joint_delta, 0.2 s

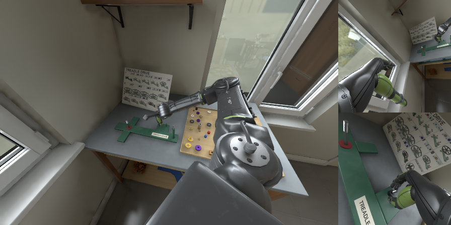R joints 85 70 -115 104 37 -55 88, 477 -413 40, -2 -4 -100, 89 -46 0, 24, tips 15 27 124, 24 66 125, 7 66 125, -10 41 64, -22 40 58. L joints 117 84 -32 129 -54 103 -142, 206 271 499, 24 -11 -97, -87 43 -26, 96, tips 15 12 123, 21 -106 124, 4 -106 125, -13 -107 122, -28 -104 102. Torso joints 398. Base. Head -48 42. Camera 77 -62 614, 50 -55 -67, -74 -67 0

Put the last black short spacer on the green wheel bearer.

R531521518525536470459499t500500500i500500500m500500500r500500501l501500501
